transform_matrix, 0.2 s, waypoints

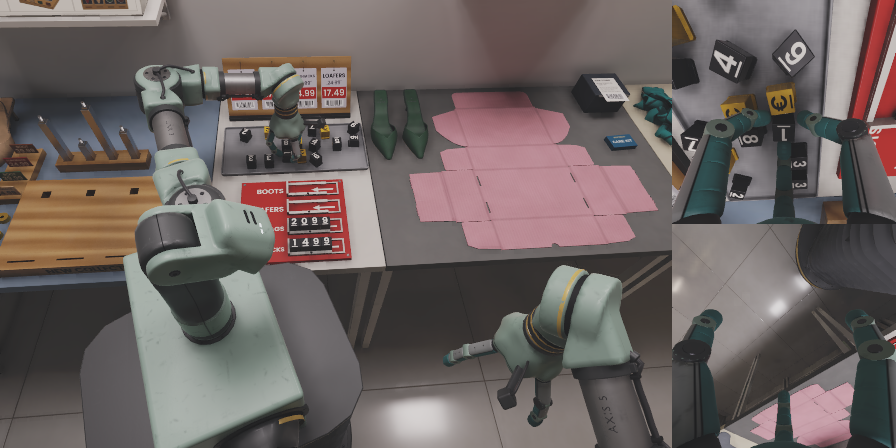R 412 -184 255, 0 0 -100, 0 100 0, 142, tips 0 -82 147, 71 41 147, -71 41 147. L 317 573 33, 0 0 -100, 11 -99 0, 35, tips 0 25 146, 22 -13 147, -23 -13 147. Base. Camera 76 -242 915, 25 50 -83, 92 -39 4
right matrix: -1.000 0.000 -0.002 0.412 0.000 1.000 -0.001 -0.184 0.002 -0.001 -1.000 0.255; gripper: 0.142; thumb: 0.000 -0.082 0.147; index: 0.071 0.041 0.147; middle: -0.071 0.041 0.147
left matrix: 0.994 0.111 -0.001 0.317 0.111 -0.994 0.001 0.573 -0.001 -0.001 -1.000 0.033; gripper: 0.035; thumb: 0.000 0.025 0.146; index: 0.022 -0.013 0.147; middle: -0.023 -0.013 0.147
base: 0.000 0.000 0.000

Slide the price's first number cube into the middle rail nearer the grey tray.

right matrix: -1.000 0.000 -0.001 0.412 0.000 1.000 0.001 -0.184 0.001 0.001 -1.000 0.255
left matrix: 0.994 0.112 -0.002 0.317 0.112 -0.994 0.000 0.573 -0.002 -0.001 -1.000 0.033; gripper: 0.026; thumb: 0.000 0.021 0.146; index: 0.017 -0.010 0.147; middle: -0.019 -0.011 0.147
base: 0.000 0.000 -0.001
